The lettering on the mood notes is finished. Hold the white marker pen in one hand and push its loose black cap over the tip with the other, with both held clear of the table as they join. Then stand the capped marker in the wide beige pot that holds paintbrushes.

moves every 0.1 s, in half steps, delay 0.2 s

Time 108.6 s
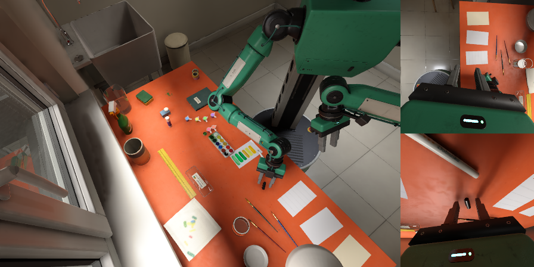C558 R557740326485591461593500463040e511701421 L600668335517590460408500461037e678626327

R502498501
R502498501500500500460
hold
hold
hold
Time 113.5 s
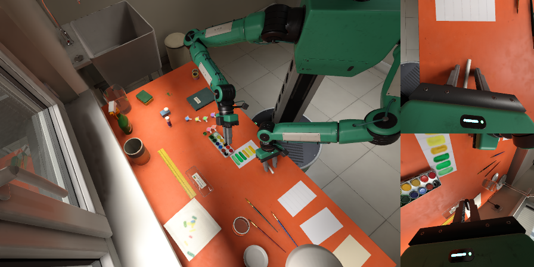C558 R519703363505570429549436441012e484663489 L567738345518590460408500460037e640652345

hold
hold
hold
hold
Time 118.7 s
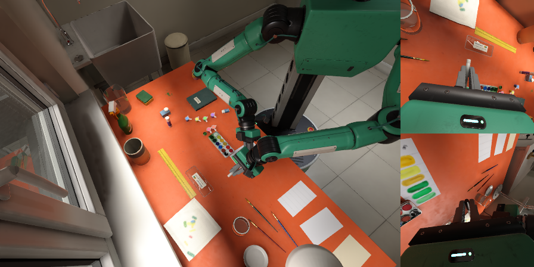C558 R540710347508570429548435441012e494690466 L519708330446584495439466572009e640647343

R498496499
R502496501
R505498503
R507498504 L506500506
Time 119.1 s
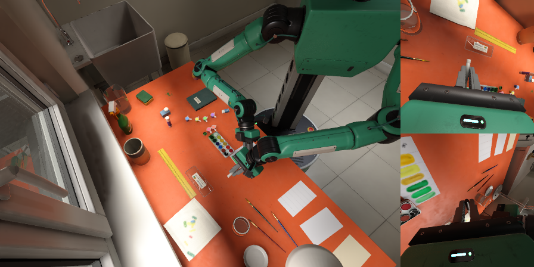C558 R540710347508570430549436441012e494689466 L519708330446584495439466572009e640647343

R506498506
hold
hold
hold
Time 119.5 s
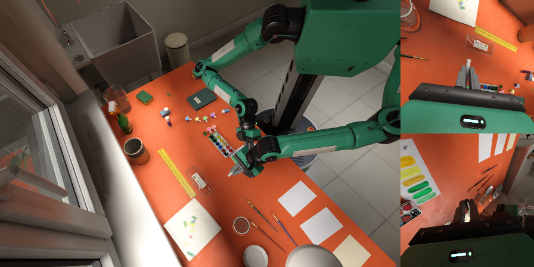C558 R540710347507570429549436441012e495690466 L519708331447585496440466572009e640647343

L502498501499500502529
hold
hold
hold
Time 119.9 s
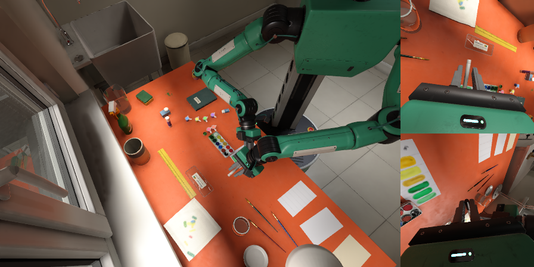C558 R540710348507570429549435441012e495690467 L519708331447585496440466572034e640647343

L503494502
L506492501
L511486502
L513480501
R495496497498502499500 L527466503
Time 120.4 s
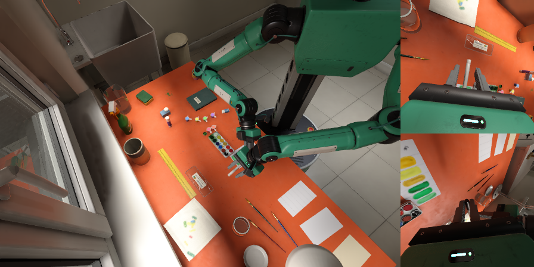C558 R540710348507570429549435441012e495690467 L520707331447584495440466572038e641647342

R481492488499508494500 L548452502
R463486477497514489500e494494491 L568448500
R439480462496520483500 L587456498
R421476453495526478500 L595470499503500499500
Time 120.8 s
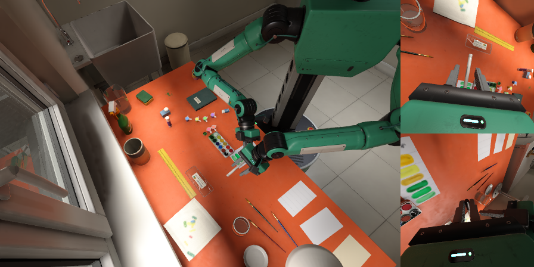C558 R539709346507570428546434440012e495690466 L525701331447584495440466572038e647643338

R413472447494530472500 L602476496
R414472448493528474500 L599480496
R410472448493528474500 L595480496e593482480
R412472449494528472500 L577484498
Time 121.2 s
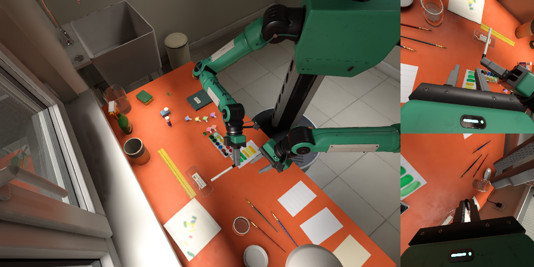C558 R523705337504567426524427436012e494690463 L544694330446584495440466572038e666638330

R413472450494528472500 L549490500
R409472457494528472500 L528494501
R408470470491528473500e496498472 L512496500
R406468488491526473500e494494487
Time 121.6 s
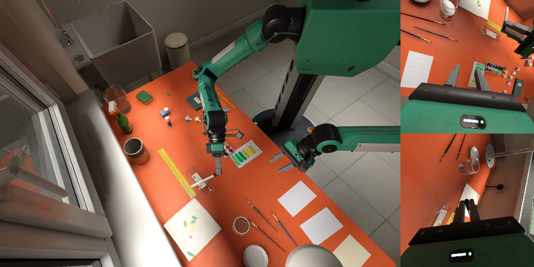C558 R503699325502563422495422437012e495691456 L560691329446584495440466572038e682635327

R402464502492526471500e494494494
R401466511492526471500e493494496
R400464513492526471500
R402464514492524471500
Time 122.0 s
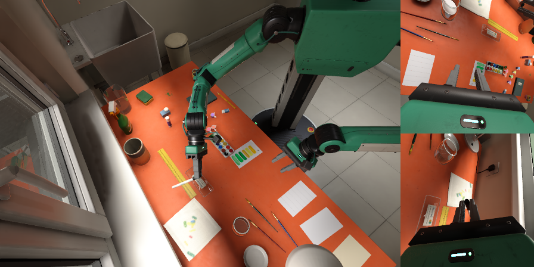C558 R483693321499558419467423446012e494691453 L561690329447585496440466572038e683635327

R402464514490524470500
R401464515490524470500
R403466519490524470500
R412466532490524470500
